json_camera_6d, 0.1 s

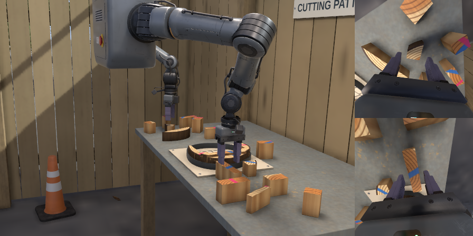R 183 148 1342, -2 98 21, -93 6 -36, 51. L -39 -6 2021, -2 98 22, 27 -20 94, 64. Base. Camera 520, 1 -98 -21
{"right": {"position": [0.183, 0.148, 1.342], "rotation": [0.367, 0.201, -0.908, -0.930, 0.063, -0.362], "gripper": 0.051}, "left": {"position": [-0.039, -0.006, 2.021], "rotation": [-0.963, -0.072, 0.259, 0.268, -0.204, 0.942], "gripper": 0.064}, "base": [0.000, 0.000, 0.000]}

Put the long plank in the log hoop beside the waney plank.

{"right": {"position": [0.182, 0.161, 1.345], "rotation": [0.367, 0.201, -0.908, -0.930, 0.065, -0.362], "gripper": 0.051}, "left": {"position": [-0.039, -0.007, 2.021], "rotation": [-0.963, -0.072, 0.259, 0.268, -0.204, 0.942], "gripper": 0.064}, "base": [0.000, 0.000, 0.000]}
